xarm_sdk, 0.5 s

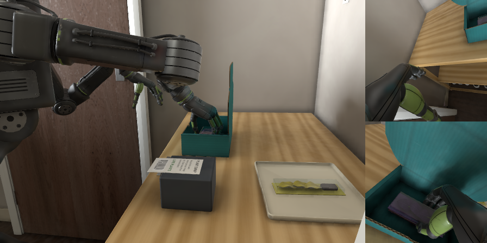R 549 -53 44, 13 15 -98, 79 -61 1, 42, tips 15 17 124, 21 74 125, 4 74 125, -13 74 122, -27 72 109. L 453 271 93, 0 0 -100, -100 0 0, 96, tips 15 12 123, 21 -106 124, 4 -106 125, -13 -107 122, -28 -104 102. Base. Camera 91 -846 347, 41 87 -28, 90 -43 -3
right.set_servo_cartesian([549.4, -53.1, 43.5, 179.3, -11.6, 52.6])
right.set_gripper_position(374)
right.move_thumb(14.7, 17.1, 124.3)
right.move_index(20.8, 74.4, 125.3)
right.move_middle(3.8, 74.2, 125.1)
right.move_ring(-13.1, 74.1, 121.9)
right.move_little(-27.5, 72.3, 108.7)
left.set_servo_cartesian([453.4, 270.6, 93.2, 179.9, -0.1, -90.0])
left.set_gripper_position(850)
left.move_thumb(15.0, 12.0, 123.1)
left.move_index(21.1, -105.6, 124.2)
left.move_middle(4.0, -106.2, 125.3)
left.move_ring(-12.6, -106.9, 121.5)
left.move_little(-28.2, -104.4, 102.2)
base.move(0.0, 0.0, 0.0)

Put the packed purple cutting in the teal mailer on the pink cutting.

right.set_servo_cartesian([549.3, -52.9, 38.8, 179.3, -11.7, 52.6])
right.set_gripper_position(242)
right.move_thumb(14.6, 27.7, 122.6)
right.move_index(20.8, 69.3, 125.0)
right.move_middle(3.8, 72.2, 125.1)
right.move_ring(-12.3, 73.0, 121.4)
right.move_little(-27.4, 72.1, 108.6)
left.set_servo_cartesian([453.5, 270.5, 93.8, 179.9, 0.0, -90.0])
